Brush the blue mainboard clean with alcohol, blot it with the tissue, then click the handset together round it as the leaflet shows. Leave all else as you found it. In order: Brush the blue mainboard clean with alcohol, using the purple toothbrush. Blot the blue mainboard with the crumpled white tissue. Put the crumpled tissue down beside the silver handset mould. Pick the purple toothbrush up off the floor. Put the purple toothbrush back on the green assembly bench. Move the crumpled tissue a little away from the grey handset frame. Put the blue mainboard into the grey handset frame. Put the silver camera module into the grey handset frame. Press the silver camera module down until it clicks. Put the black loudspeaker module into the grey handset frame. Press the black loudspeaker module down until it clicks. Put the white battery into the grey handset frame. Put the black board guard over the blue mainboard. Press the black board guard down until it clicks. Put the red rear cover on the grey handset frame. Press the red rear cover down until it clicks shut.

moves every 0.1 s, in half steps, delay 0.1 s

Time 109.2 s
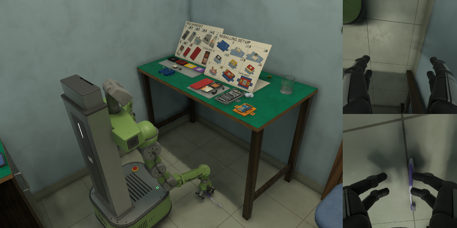C533 R535885562503600495588500548045t518469633i518530632m482529631r482470632e469801526 L396803677500600500433500575126t518574647i518426647m482426647r482574647e387769606

R518492502504498502500t500503499i500494499r500506499
R521496503t500503500i500495500m500495500r500505500
R520500504504500502500t500506500i500496500m500496500r500504500
R518500505504500502500t500506500
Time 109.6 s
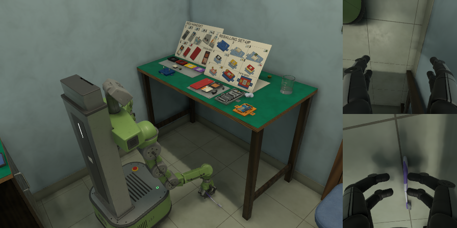C533 R538884562502600497587500549032t518474631i518522631m482521631r482478631e473800527 L396803677500600500433500575126t518574647i518426647m482426647r482574647e387769606

R515502502
R513504502501498501500t500504500
R508508500501500501500t500501499i500496499m500497499r500504499
R504510502503500500500t500501500i500499500m500500499r500501500
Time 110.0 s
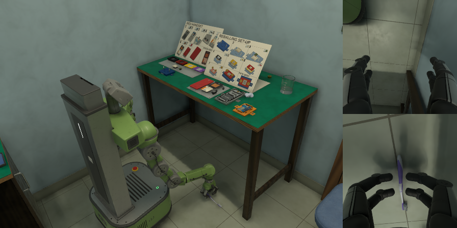C533 R541885563501600498587500550025t518479631i518519631m482519631r482481631e476799529 L396803677500600500433500575126t518574647i518426647m482426647r482574647e387769606

R501510501t500501500m500501500r500499500
R500510500i500502500r500498500
R500508500i500501500
R500506500
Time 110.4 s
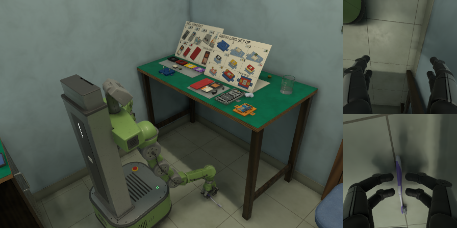C533 R542887563500600500587500549022t518481631i518519630m482519630r482481630e478799529 L396803677500600500433500575126t518574647i518426647m482426647r482574647e387769606

hold
R500500500
hold
hold
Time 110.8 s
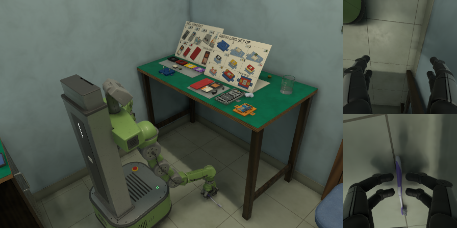C533 R542888563500600500587500550022t518481631i518519630m482519631r482481630e478799529 L396803677500600500433500575126t518574647i518426647m482426647r482574647e387769606

R500502500
R500508500
R499516499
R499520499
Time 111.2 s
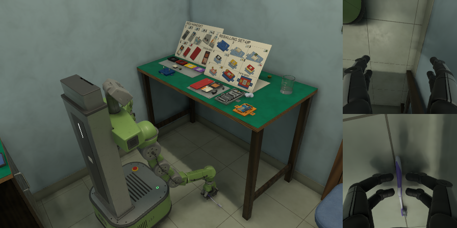C533 R542889563501600500587500550022t518481631i518519630m482519631r482481630e478799530 L396803677500600500433500575126t518574647i518426647m482426647r482574647e387769606

R499520499
R500518500
R500512500
R500510500
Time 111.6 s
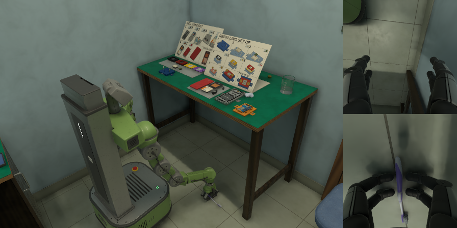C533 R542893563500600500587500550022t518481630i518518630m482519630r482481630e480798530 L396803677500600500433500575126t518574647i518426647m482426647r482574647e387769606

Ri500501501
Rr500501501
hold
hold
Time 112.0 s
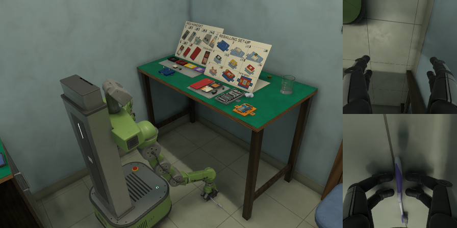C533 R542893563500600500587500550022t518480630i518518630m482519630r482480630e480798531 L396803677501600500433500575126t518574647i518426647m482426647r482574647e387769606

R497500500t500501502i500502502m500501502
R497490500r500501502
Rt501501501
R500494500r500501500
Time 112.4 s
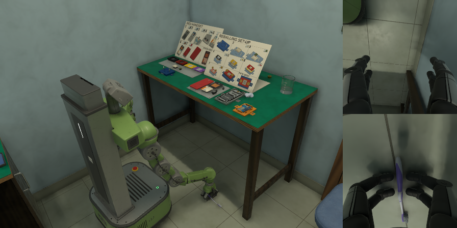C533 R542892563500600500587500550023t518481631i518520631m482520631r482481631e480798530 L397803677500600500433500575126t518574647i518426647m482426647r482574647e387769606

Rt500500499i500499499m500499499r500500499
hold
Rt499503499i500496499m500496499r500504499
R500498500t500505500i500495500m500494500r500505500
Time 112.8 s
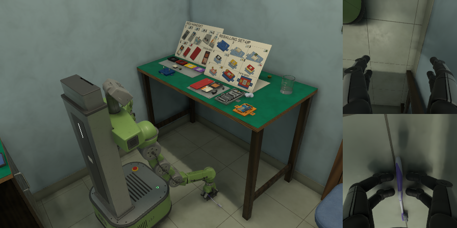C533 R542892563500600500587500550022t519481631i518519631m482519631r482481631e479798530 L396803677500600500433500575126t518574647i518426647m482426647r482574647e387769606

Ri500495500m500495500
Rt500503500i500495500m500495500r500505500
Rt500503500i500495500m500496500r500504500
Rt500503500
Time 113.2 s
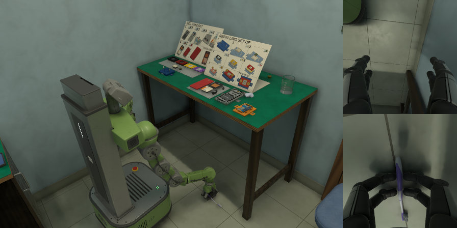C533 R542892563500600500587500550011t518486631i518513631m482513631r482487631e479798530 L396803677500600500433500575126t518574647i518426647m482426647r482574647e387769606

Rt500500499i500498499m500498499r500502499
Rt500501498i500495497m500495497r500505497
Rt500503497i500492495m500491495r500508495
Rt500504497r500508496
